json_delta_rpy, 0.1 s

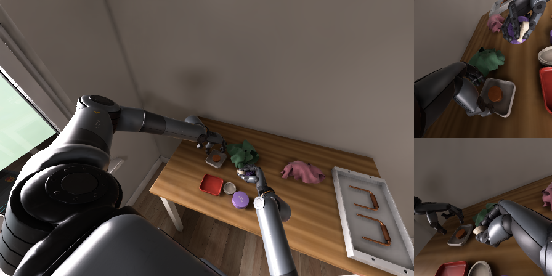R 538 105 78, 10 89 -45, 99 -7 7, 14, tips 17 31 124, 24 49 124, 6 74 123, -14 43 56. L 591 274 64, -1 1 -100, -75 66 1, 60, tips 17 -8 124, 27 -85 125, 6 -85 125, -13 -40 66. Camera 119 42 721, 59 35 -73, 52 -86 0

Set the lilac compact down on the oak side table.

{"right": {"grip": 0.01}}
